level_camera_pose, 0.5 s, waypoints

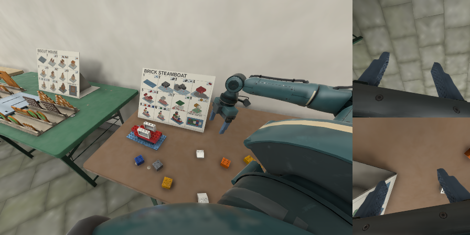R 194 390 412, -13 99 -3, 26 1 -97, 85. L -440 362 -5, 0 100 1, 14 1 -99, 72. Base. Head -34 40. Camera 1258, 0 64 77, 100 0 0
R549597353487599497526501403085 L390591249500600501514501401072 B500500500 E500500

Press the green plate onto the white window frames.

R582601353494600504450500413085
